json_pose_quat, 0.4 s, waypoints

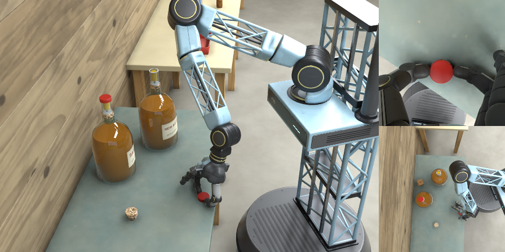R 511 105 7, 33 1 -95, 21 -97 6, 39, tips 0 -33 158, 30 102 173, 0 30 160, -30 117 164. Camera 864 1389 1254, -20 -80 -57, -97 26 -3
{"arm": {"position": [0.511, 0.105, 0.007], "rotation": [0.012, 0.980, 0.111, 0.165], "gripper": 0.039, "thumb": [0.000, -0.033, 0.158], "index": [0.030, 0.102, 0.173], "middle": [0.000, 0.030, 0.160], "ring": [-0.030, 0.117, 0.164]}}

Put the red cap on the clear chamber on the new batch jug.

{"arm": {"position": [0.511, 0.105, 0.033], "rotation": [-0.005, 0.980, 0.109, 0.167], "gripper": 0.024, "thumb": [0.000, -0.028, 0.157], "index": [0.030, 0.098, 0.176], "middle": [0.000, 0.022, 0.158], "ring": [-0.030, 0.108, 0.170]}}
